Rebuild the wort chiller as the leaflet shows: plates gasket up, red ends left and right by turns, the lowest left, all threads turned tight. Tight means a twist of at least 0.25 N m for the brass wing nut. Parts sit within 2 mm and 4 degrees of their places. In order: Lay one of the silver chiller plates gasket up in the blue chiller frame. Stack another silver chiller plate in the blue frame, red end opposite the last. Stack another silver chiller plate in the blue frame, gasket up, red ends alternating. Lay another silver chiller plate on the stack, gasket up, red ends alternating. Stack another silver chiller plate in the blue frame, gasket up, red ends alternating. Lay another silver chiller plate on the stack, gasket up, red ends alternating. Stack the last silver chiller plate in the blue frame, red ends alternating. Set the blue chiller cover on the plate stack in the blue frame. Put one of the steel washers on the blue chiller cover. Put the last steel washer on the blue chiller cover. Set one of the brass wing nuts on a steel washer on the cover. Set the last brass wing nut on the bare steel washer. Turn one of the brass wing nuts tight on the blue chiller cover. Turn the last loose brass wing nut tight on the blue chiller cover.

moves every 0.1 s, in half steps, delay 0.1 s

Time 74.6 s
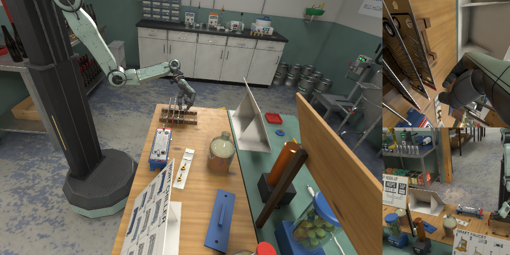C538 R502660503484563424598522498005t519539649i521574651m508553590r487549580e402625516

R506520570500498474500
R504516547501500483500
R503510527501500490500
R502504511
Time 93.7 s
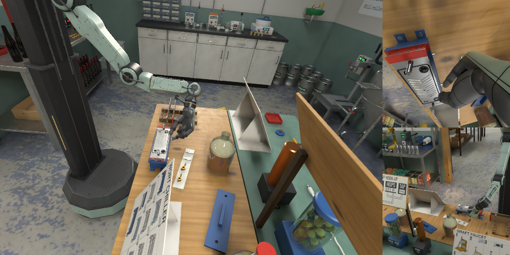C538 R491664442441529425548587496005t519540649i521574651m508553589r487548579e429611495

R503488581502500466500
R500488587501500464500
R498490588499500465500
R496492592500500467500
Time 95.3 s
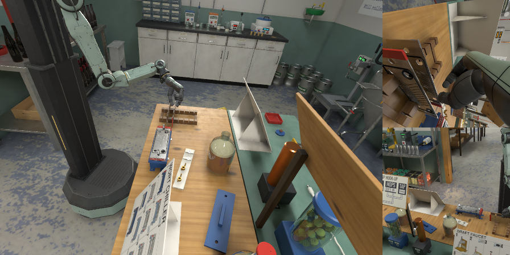C538 R487665519498566425600502498004t519540648i521573650m508553589r487548579e384630514

hold
hold
R499500498
hold
R499504498
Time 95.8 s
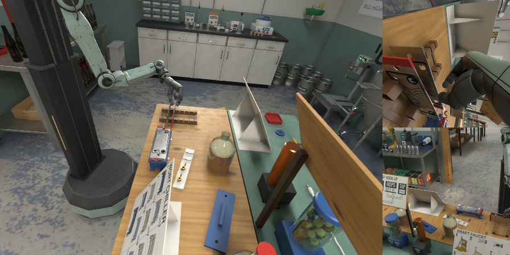C538 R486665520499566425600500498004t519540648i521573650m508553589r487548579e384630515

R500510500
R500516500
R500520500
R499524498
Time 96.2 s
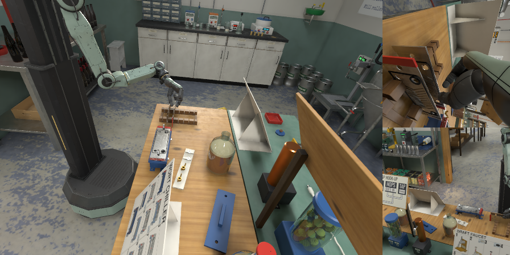C538 R486668520498566425600500498004t519540648i521573650m508553589r487548579e384630515

R499522498t500501500
R500516500t500504500i500496500
R500512500
Rt500504500i500496500
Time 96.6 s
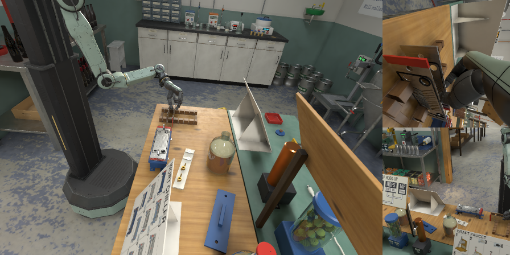C538 R486672520498566425600500498002t519541648i521572650m508553589r487548579e384630514

Rt500503500i501496500
Rt500503500i501496500
Rt500503500i501496500
Rt500504500i500496500
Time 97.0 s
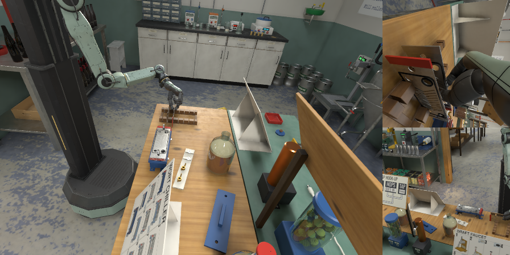C538 R486672520498566425600500498000t520546649i522567650m508553589r487548579e384630514

R502496499t500505498i500494498
R502488499t502517493i503483492m500499497r500500497
R500474500t503528487i505473486m500500496r500500496
R501460497t504530486i506471485m500500496
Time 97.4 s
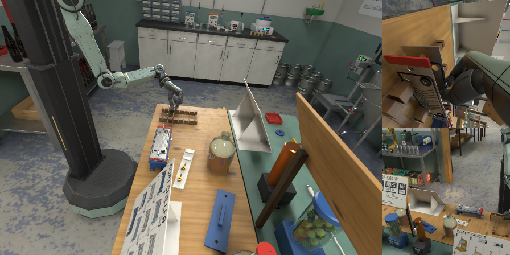C538 R487671519499566425600500498000t520548648i522564650m508553587r487548578e384630514

R507446489499500506500m500500496r500500497
R515438474499500513500t503528487m500500496r500500497
R524438452498502523500m500500496r500500497
R532440431497504533500m500500496r500501497
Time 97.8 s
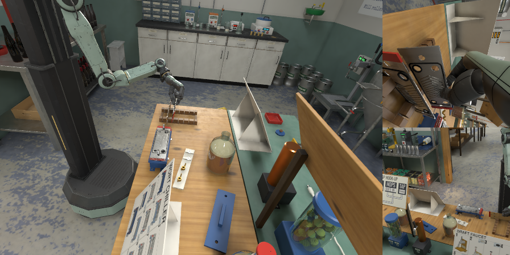C538 R488660517496566425600505499000t519549647i522564649m508553583r487549574e386630515

R531446417496504535500m500500496r500501497
R524454410496504535500
R512464403496504538500m500501497r500501497
R505472398496504538500
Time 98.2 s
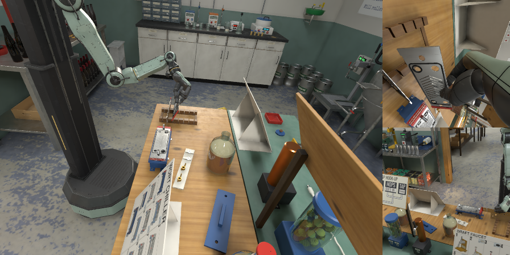C538 R493648499477561424595530495000t519549647i522564649m508553578r487549570e401626515

R498484398496504535500
R490496398496502535500t505528487r500502499
R485508401497502537500
R484514406500502538500
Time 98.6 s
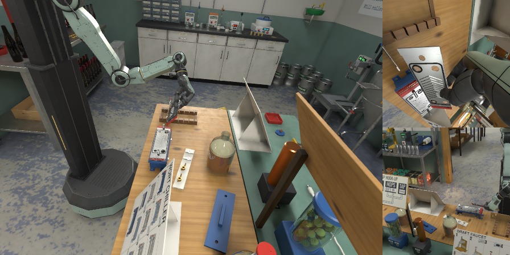C538 R492644473457547423580559492000t519549647i522564649m508554576r487551568e413621507

R483522412500502538500
R481528417502502537500
R483532423503502536500
R484534430503500536500
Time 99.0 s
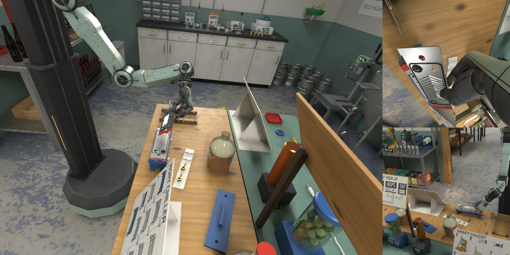C538 R488648455445535424562578491000t519549647i522564649m508554576r487552567e419618501

R486536436505500535500
R488534444506500532500
R492526458504500526500
R495518473503500517500
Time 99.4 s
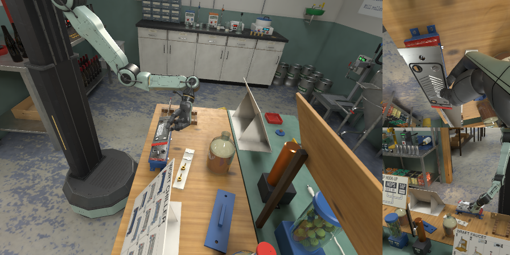C538 R484656440436520426536593493000t519549647i522564649m508554576r487552567e429610493

R497508488
hold
hold
R500502500501498502500
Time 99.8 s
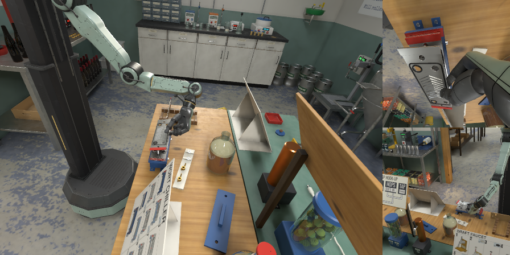C538 R483658437435517426531595494000t519549647i522564649m508554576r487552567e430609492

R502506499502498503500
R502508499503500505500
R500510500503500508500
R500514500
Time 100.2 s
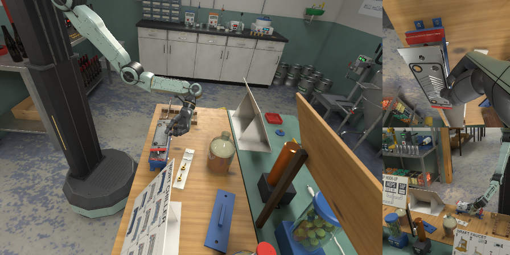C538 R483659437435516426528596496000t519549647i522564649m508554576r487552567e433607492

R500516500501500502500
R500514500
R500512500
R500510500
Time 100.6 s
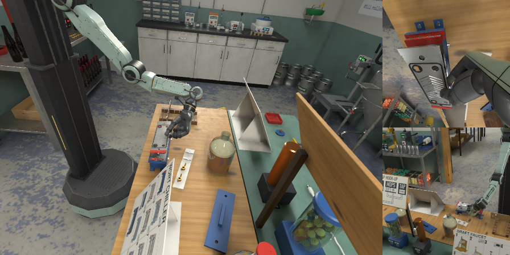C538 R483662437434515426526596497000t519549647i522564649m508554576r487552567e434606491

R500506500
R500502500
hold
hold
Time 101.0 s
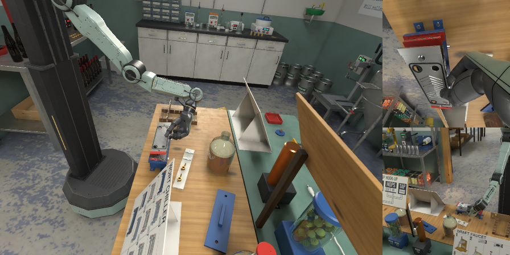C538 R483664437434515426526596497000t519549647i522564649m508554576r487552567e434606491

R500500500501500497500
R500500500501500494500
R500500500499500491500
R498500501499500487500t504521491i504478490
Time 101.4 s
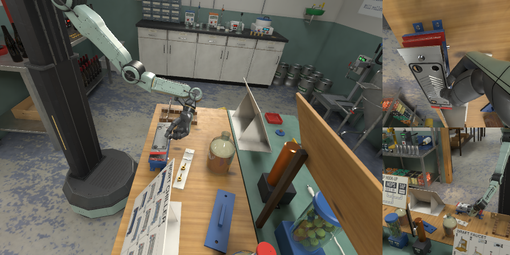C538 R483664437435517426528596497000t519549647i522564649m508554576r487552567e433607491

R498502501499500484500t501507497i501492497
R498500501499498484500t500499500i499500500
R498500501500498488500i499501500
R500500500500500493500
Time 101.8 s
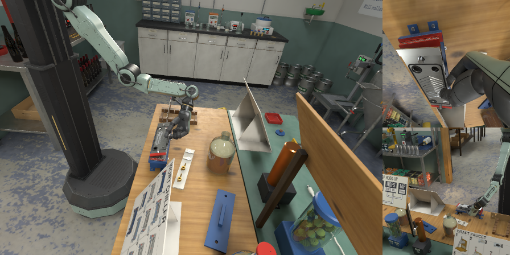C538 R483665437438524426540592497000t519547648i522565650m508554576r487552567e426612492

Rt500500499i500500499
R500500500t500498499i500502499
Rt500496500i500503500
Ri500503500
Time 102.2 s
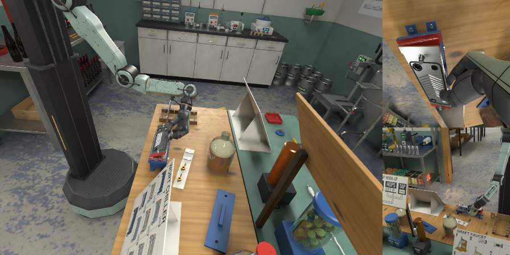C538 R483665437438527426543590497000t519546647i522567649m508554576r487552567e425613492

Rt500499501
hold
Rt500501500
R504500500i499500500
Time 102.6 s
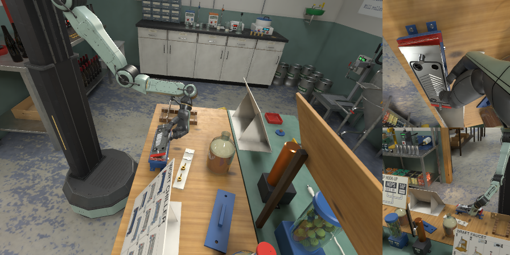C538 R483665437438526426542590497000t519543648i522570649m508554576r487552567e425613492

R508500502
R515498505i500499500
R520496506
R528494511501500497500
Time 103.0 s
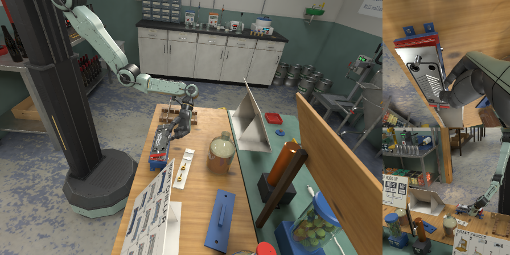C538 R485665438438526426542591497000t519544648i521571650m508554576r487552567e427612492

R529494520500500493500t500499500
R524490535499500484500t500498500i500501500m500500502r500498504
R517486550501500476500t500497500m500499509r500499506
R509486563503500470500t500497501i499502501m500499506r500499506
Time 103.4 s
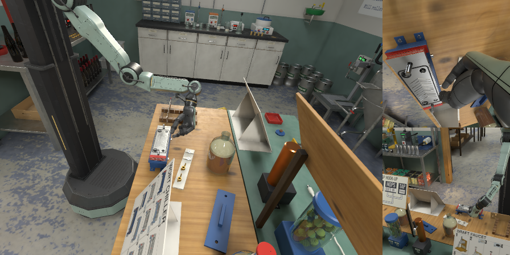C538 R491663444441532426550587497000t519543648i522571650m508554577r487551570e429610494

R502486574500500467500m500497506r500499506
R494488581499500465500m500498505r500498505
R488490587499500465500r500498505
R484492592499500465500
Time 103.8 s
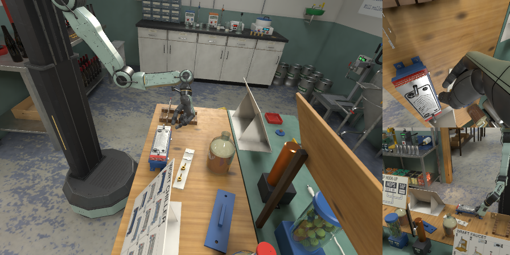C538 R492661461452547426571570498002t519540649i521572651m509551586r487549577e417619501

R481494594499500465500m499501502
R476496597499500465500
R473500600500500467500m500501502
R470504599500500467500m500501501
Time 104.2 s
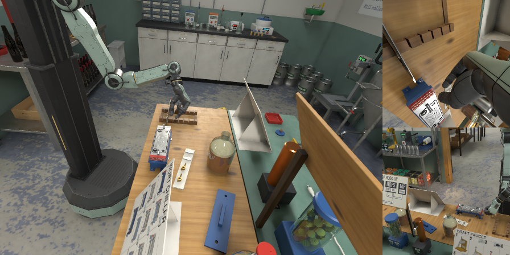C538 R488660482467558426588548499003t519540649i521572651m508551589r487548580e401626508

R469506597499500465500
R469510595499500465500
R470514592500500467500
R473516585500500467500
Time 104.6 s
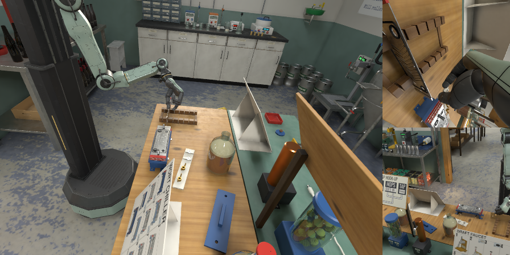C538 R482661504484565426597522499003t519540649i521572651m508552589r487548580e386630511

R477518576500500469500
R483516556501500478500
R490510532500502486500
R495504515
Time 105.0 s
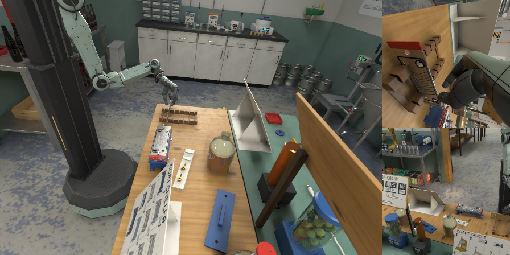C538 R478665519498567426600502499003t519540649i521572651m508552589r487548580e378631511

R499502506502500499500
hold
hold
R501504497
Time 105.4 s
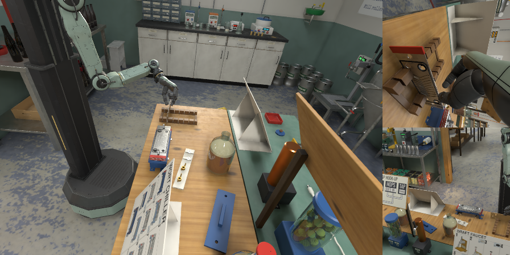C538 R478665520499567426600500499003t519540649i521572651m508552589r487548580e378631511

R502508499
R500516500
R500522500
R499524498
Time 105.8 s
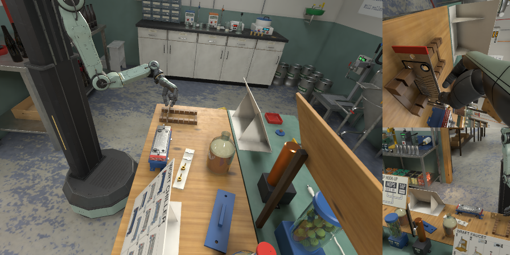C538 R478668520499567426600500499003t519540649i521572651m508552589r487548580e378631511

R499522498t500502500i500497500
R500518500t501505500i501494500
R500512500i501493500
Rt500505500i501493500
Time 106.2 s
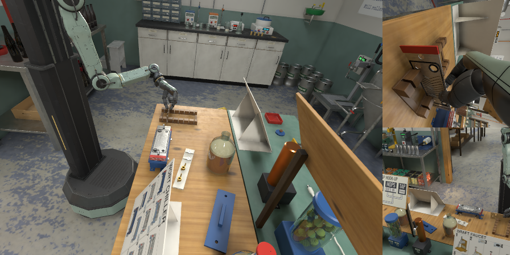C538 R478672520499567426600500499000t519543649i522568651m508552589r487548580e377631511

Rt500504500i501495499
Rt500501500i500497499
Rt501511496i502487495m500500498r500500499
Rt502523490i504475489m500500496r500500496
R500496500t504531485i507468484
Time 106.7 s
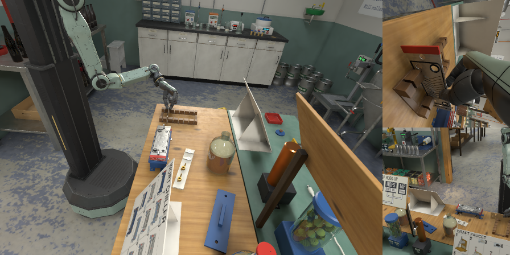C538 R478672520499567426600500499000t520546648i522564650m508552588r487548579e377632511

R500488500i506468484m500500496r500500496
R498472501t503529487m500500496r500500497
R499458498m500500496r500500497
R495446489497500507500m500500496r500501497
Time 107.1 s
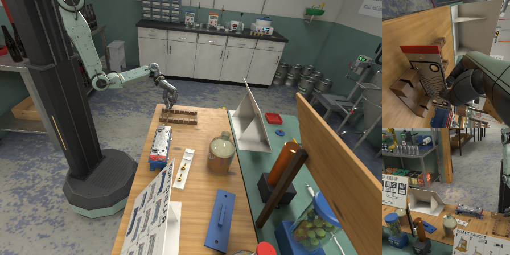C538 R478669520499567426600500499000t520547648i522563650m508552583r487548574e377632511

R493436474497500514500
R492432453496500524500m500500496r500501497
R493434432494500532500
R496444415493498535500m500501497r500501497
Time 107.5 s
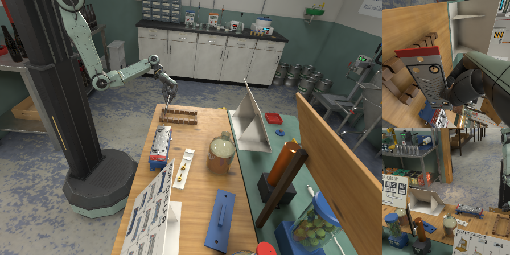C538 R476656514493566425599510499000t519547648i522562650m508552579r487549571e379631511

R502454405494498536500
R509466400496500538500
R515480396496502538500t505530486m500501499r500502499
R522494395497502537500
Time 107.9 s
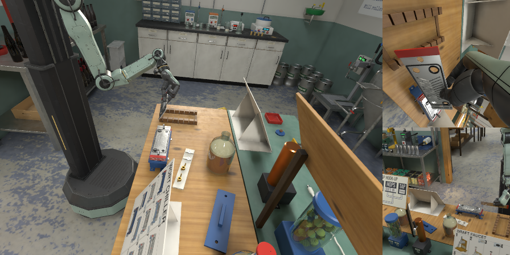C538 R476645490474558422591540500000t519547648i522562650m508554576r487550568e391629509

R523504396499502536500
R522512399499502536500
R522520404500502538500
R520526412500502538500
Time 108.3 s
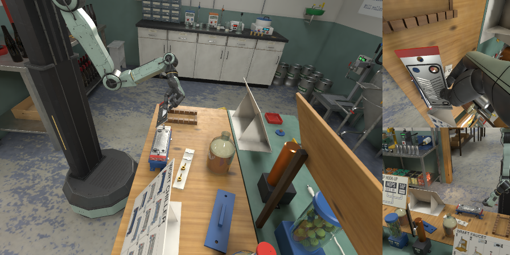C538 R480645470460549423578562498000t519548648i522563650m508554575r487552567e401626506

R519528417499504536500
R515530425500504533500
R510530433500502533500
R506530442501502532500t506529487
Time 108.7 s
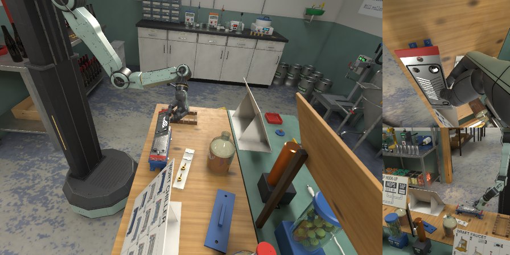C538 R483651451445535424557582496000t519548648i522563650m508554575r487552567e416619499

R504528450502504529500
R504524457501504525500
R502518468500502519500
R501512483500500512500
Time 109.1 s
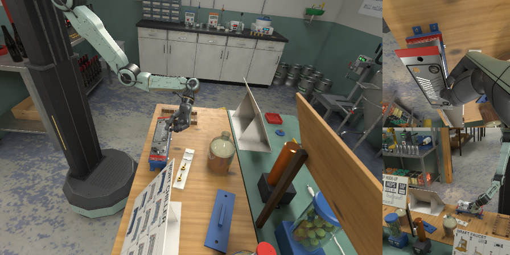C538 R483657439435520426536593495000t519547648i522563650m508554575r487552567e428611493

R499504494
hold
hold
hold
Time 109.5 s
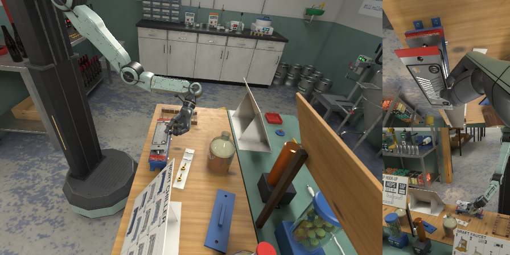C538 R483658437434517426531595495000t519547648i522563650m508554575r487552567e431608492

R502504499
R502506499
R500508500503502501500
R500512500504502502500
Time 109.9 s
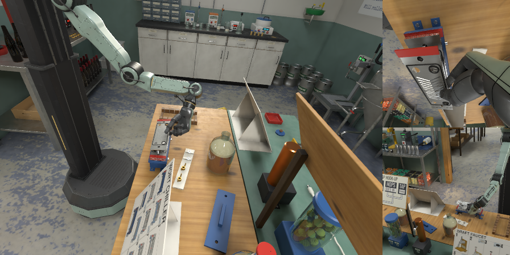C538 R483659437434517426531595495000t519547648i522563650m508554575r487552567e431608492

R501514497
R499516498501500502500
R498516501
R501514502
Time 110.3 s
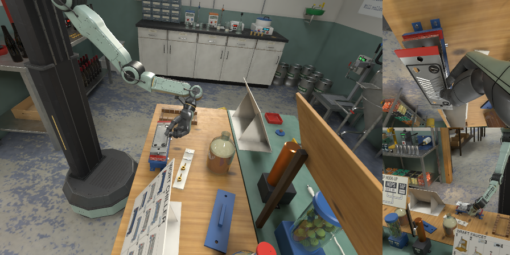C538 R483662437433517427529595496000t519547648i522563650m508554575r487552567e433607491

R500510500t507529487
R500506500
hold
hold
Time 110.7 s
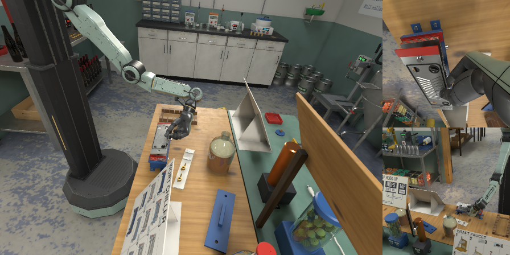C538 R483665437433517427529596496000t519547648i522563650m508554575r487552567e433606491

hold
R500498500501500497500
R500498500501500494500
R500498500501500490500
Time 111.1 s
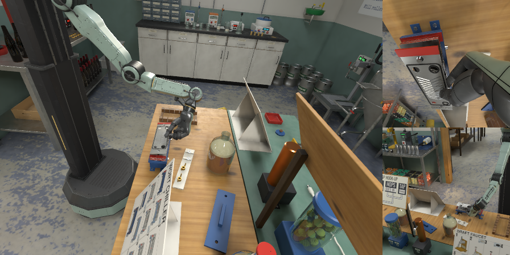C538 R483664437434519428532595497000t519547648i522563650m508554575r487552567e432607491

R497500499499500487500t505523491i504476490
R497498499499500484500t502508497i502492497
R498498501500500486500t500499500i499500500
R500498500500500488500i499500500
